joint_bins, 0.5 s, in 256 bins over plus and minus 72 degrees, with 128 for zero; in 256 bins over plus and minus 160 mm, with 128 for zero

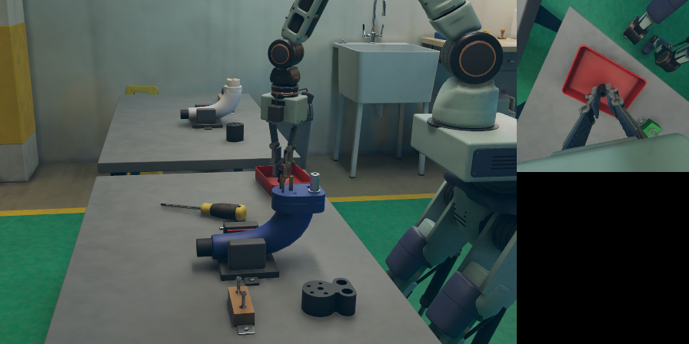R joints 14 32 -11 123 13 26 -86, 395 -164 48, 0 -1 -100, -78 63 -1, 15. Torso joints 345. Base. Camera 662 1175 476, -15 -94 -30, -99 15 2

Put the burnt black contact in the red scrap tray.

128 127 128 128 128 128 128 58 128 128 128 128
